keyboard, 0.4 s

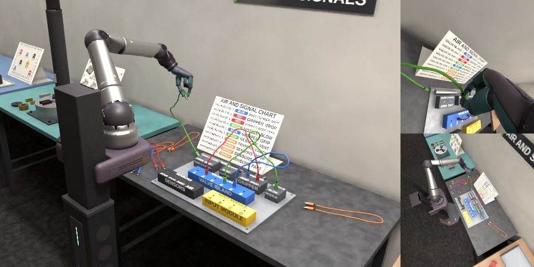R -58 587 1825, 11 93 -35, 96 0 29, 2, tips 16 34 124, 17 58 126, 6 45 63, -10 44 56, -22 42 51. Base. Camera 1726, 1 40 92, 100 -2 0

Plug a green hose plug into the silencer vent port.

> d4 r94 s13 q2 x2 thumb 0 3 -1 index 0 -1 -1
